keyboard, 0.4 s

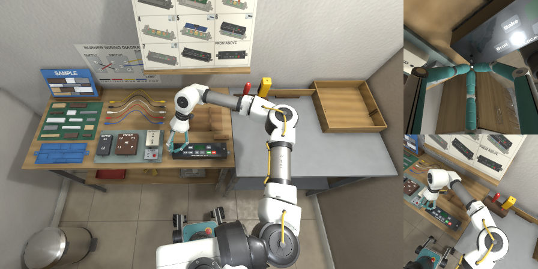R -141 882 346, -28 88 -39, 42 -25 -87, 4, tips 0 -9 200, 10 6 200, -4 3 199. Camera 954, 0 90 44, 100 0 0

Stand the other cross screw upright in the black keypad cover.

> d3 f2 w4 k12 j8 x4
